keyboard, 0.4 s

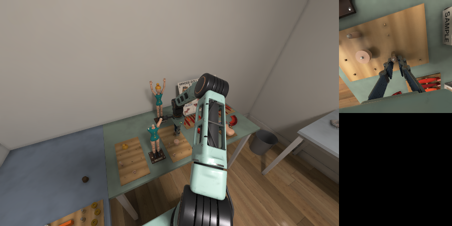R 56 736 642, 1 100 1, -42 -1 91, 18. Base. Camera 766, 0 64 77, 100 0 0

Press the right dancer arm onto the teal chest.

> r11 x18
